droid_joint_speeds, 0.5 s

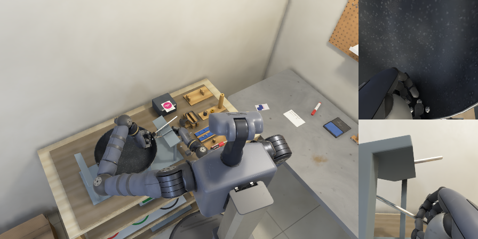R joints 11 12 -53 93 -75 -25 126, 522 88 95, 56 67 -49, 73 -13 67, 0, tips 18 41 105, 19 55 107, 7 45 63, -11 43 56, -22 42 51. L joints 41 53 -40 102 93 -95 162, 475 207 168, 20 -82 -53, 58 -33 74, 4, tips 18 -33 106, 18 -61 107, 6 -43 74, -10 -41 66, -22 -39 59. Torso joints 729. Base. Camera -417 386 1478, 58 -22 -78, -33 -94 2

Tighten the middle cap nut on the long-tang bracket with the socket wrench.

[0.00, 0.00, 0.00, 0.00, 0.00, 0.00, 0.00, 1.00, 0.000, 0.000, 0.000, 0.000, 0.000, 0.000, 0.000, 0.000, 0.000, 0.000, 0.000, 0.000, 0.000, 0.000, 0.000, -0.01, 0.01, 0.00, 0.01, 0.00, 0.00, 0.00, 1.00, 0.000, -0.009, 0.000, 0.004, 0.012, 0.001, 0.000, 0.000, 0.000, 0.000, 0.000, 0.000, 0.000, 0.000, 0.000, 0.000, 0.000, 0.000, 0.000]
